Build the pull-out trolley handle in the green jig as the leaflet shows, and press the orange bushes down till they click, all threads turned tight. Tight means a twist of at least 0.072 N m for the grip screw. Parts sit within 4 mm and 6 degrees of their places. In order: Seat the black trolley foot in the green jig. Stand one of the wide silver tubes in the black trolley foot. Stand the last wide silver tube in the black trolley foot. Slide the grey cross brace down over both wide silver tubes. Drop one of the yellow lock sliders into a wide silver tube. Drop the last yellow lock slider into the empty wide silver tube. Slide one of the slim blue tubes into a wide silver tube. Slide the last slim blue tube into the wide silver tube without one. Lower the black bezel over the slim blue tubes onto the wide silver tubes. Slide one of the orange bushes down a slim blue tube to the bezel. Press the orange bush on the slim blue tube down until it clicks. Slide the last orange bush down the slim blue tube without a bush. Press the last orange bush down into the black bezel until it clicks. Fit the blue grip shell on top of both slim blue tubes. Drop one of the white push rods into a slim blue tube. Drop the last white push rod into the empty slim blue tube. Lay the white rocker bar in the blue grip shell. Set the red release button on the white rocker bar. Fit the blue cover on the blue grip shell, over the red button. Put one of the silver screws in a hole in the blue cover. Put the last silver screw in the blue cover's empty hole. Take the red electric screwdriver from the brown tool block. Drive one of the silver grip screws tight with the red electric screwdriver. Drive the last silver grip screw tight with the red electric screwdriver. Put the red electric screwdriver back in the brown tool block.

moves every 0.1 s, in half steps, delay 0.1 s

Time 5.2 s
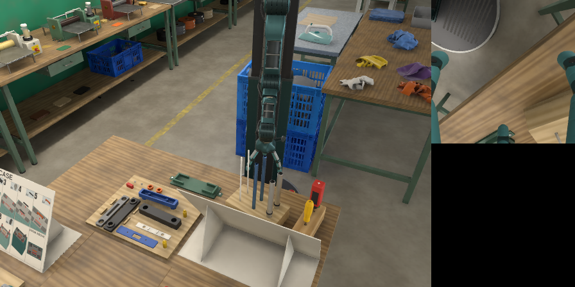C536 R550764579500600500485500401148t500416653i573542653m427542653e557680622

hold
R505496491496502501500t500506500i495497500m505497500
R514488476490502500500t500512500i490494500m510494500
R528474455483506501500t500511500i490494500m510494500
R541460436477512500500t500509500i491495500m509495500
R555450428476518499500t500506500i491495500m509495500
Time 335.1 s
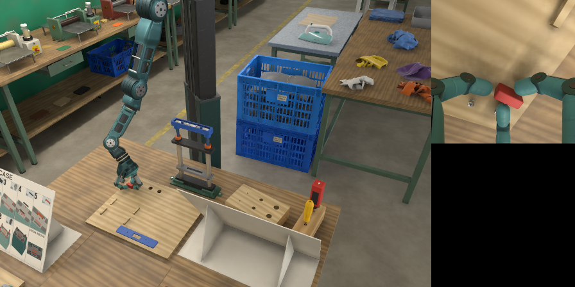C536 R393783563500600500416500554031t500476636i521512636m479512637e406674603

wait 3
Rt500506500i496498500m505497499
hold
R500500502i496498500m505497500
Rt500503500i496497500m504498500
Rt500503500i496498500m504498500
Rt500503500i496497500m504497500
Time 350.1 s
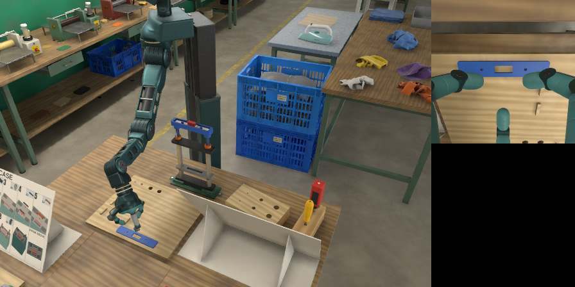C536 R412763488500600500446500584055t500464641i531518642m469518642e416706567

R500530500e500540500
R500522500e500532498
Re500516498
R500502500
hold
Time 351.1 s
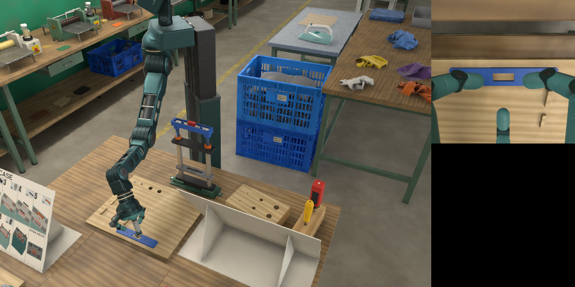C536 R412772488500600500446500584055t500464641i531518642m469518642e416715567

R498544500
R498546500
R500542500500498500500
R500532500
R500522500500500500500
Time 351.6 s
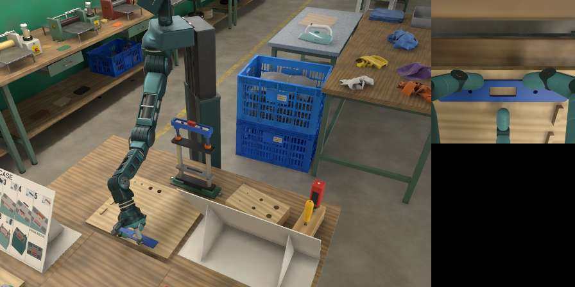C536 R411782488500600500446500584055t500464641i531518642m469518642e416714566

R500516500
R500512500
hold
Rt500499501
hold
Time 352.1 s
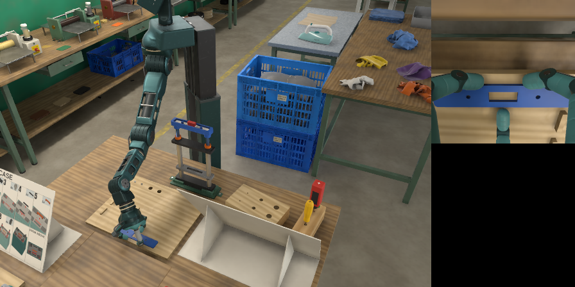C536 R411784488500600500446500584055t500465641i531518641m469518641e416712565

hold
Rt500504496i496498496m505497496
hold
Ri496498496
Rt500502499i497498498m499500500
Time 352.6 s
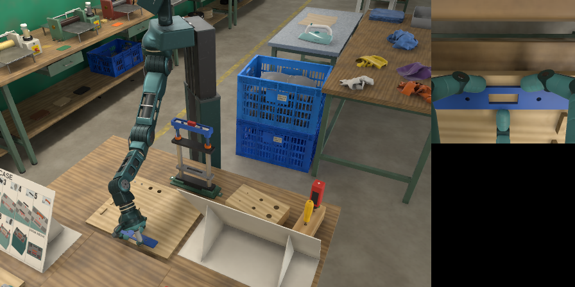C536 R411785488500600500446500584047t500468637i528516637m472516638e416712565

hold
Rt500502500i501501500
Rt500502500
Rt500503500
Rt500499500i497498499m503498499
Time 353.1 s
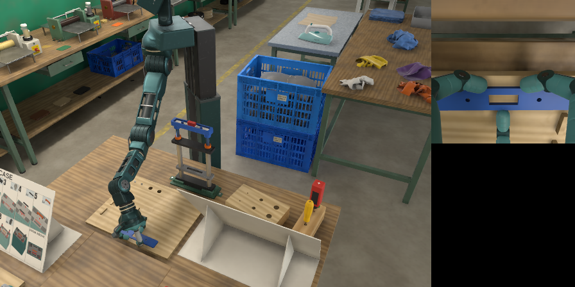C536 R411785488500600500446500584047t500470637i528516637m471517637e416712565

Rt500500499i494497498m505497498
hold
Rt500503498i494496498m507496497
hold
hold
R500498500
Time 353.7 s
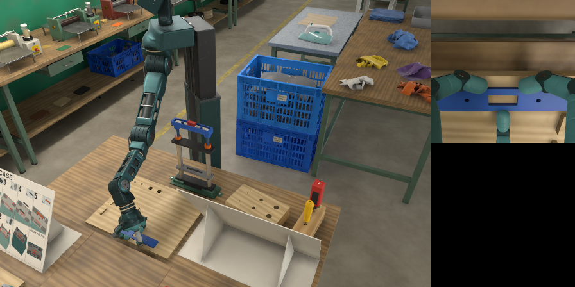C536 R411785488500600500446500584045t500470636i525515636m471516637e416712565

R500492500
R500488500
R500484500
R500482500
R500482500
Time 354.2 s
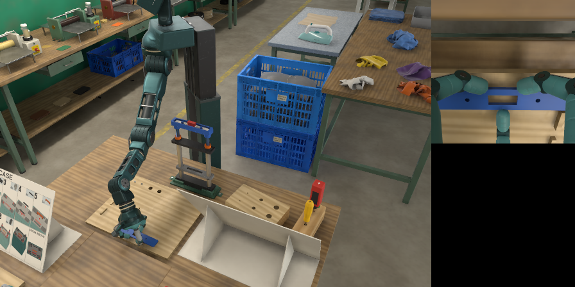C536 R411783488500600500446500584043t500471636i524514636m471517637e416713566

R500484500
R500488500
R500492500
hold
hold
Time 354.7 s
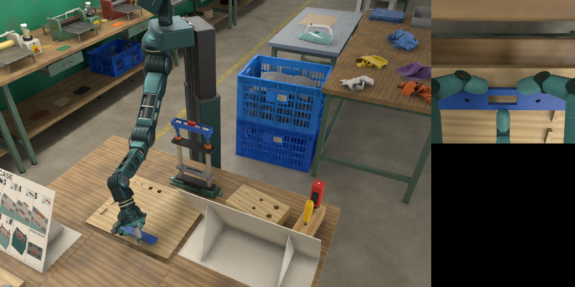C536 R411780488500600500446500584043t500471636i524514636m471517637e416714567

hold
R501488510
R503476522
R502468530
R502468530
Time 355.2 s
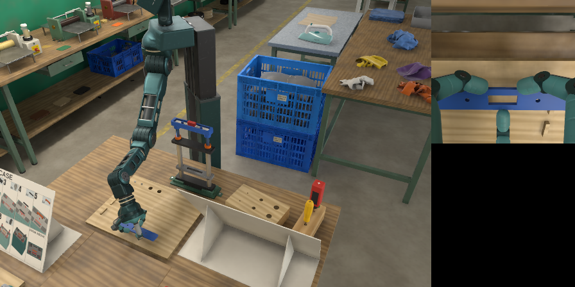C536 R412776491500600500446500584043t500471636i524514636m471517637e416717569

R503474522
R504482514
R501490508
R501494506
hold
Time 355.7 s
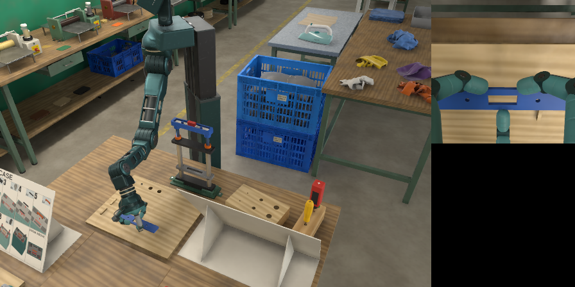C536 R412771495500600500446500584043t500471636i524514636m471517637e417721574

R500498502
hold
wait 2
R500494500
R500486500e500488500
R500476500e500476500
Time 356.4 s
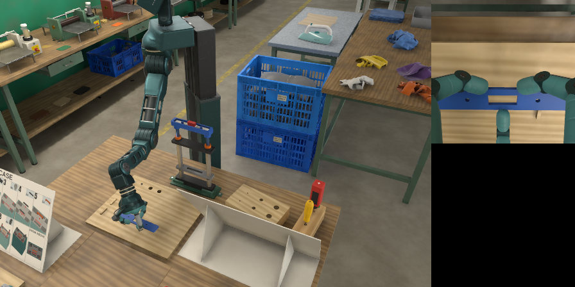C536 R412771495500600500446500584043t500471636i524514636m471517637e417722574

R500466500e500464500
R500458500e500458500
R500450500e500454500
R500444500e500454498
R500448500e500456498
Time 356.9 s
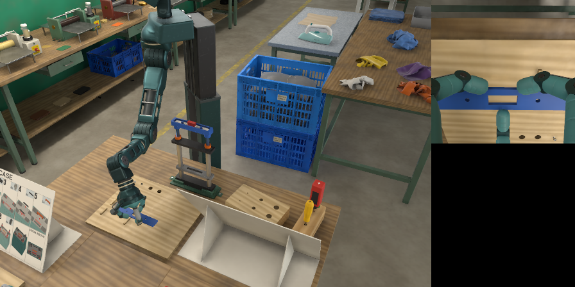C536 R412761495500600500446500584043t500471636i524514636m471517637e417713574

R500454500e500458500
R500458500e500458500
R500460500e500458500
R500458500e500458500
R500458500e500458500
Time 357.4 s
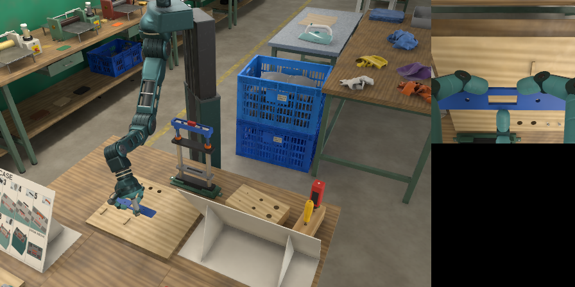C536 R412749495500600500446500584043t500471636i524514636m471517637e417701573

R500460500e500458500
R500458502e500458500
R500458502e500458502
R500456500e500456500
R500458500e500456500
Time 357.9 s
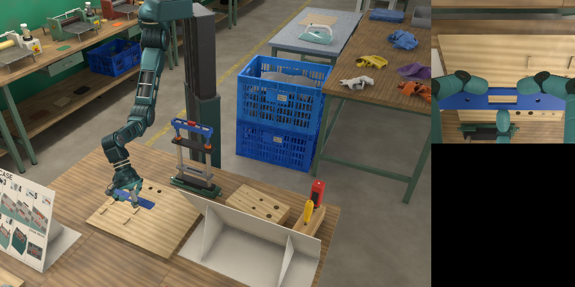C536 R412738495500600500446500584043t500471636i524514636m471517637e417691574

R500456500e500456500
R500456500e500456500
R500456500e500456500
R500456500e500456500
R500456500e500456500
